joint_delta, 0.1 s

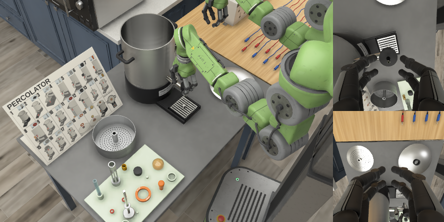R joints 23 -8 90 29 123 144 -65, 494 -370 270, 0 0 -100, -97 26 0, 12, tips 19 -14 146, 18 14 147, -18 14 147, -18 -14 146. L joints -30 -5 83 21 42 -122 42, 483 -37 190, 0 0 -100, -86 51 0, 51, tips 19 33 147, 18 -34 147, -18 -33 146, -18 33 147. Torso joints 815. Base. Camera 137 813 1256, 26 -53 -81, -89 -45 1

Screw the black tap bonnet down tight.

R500501502498498502498500t500500500i500500500m500500500 L501475533486496508772499i500500500m500500500r500501500 T498 B500500500
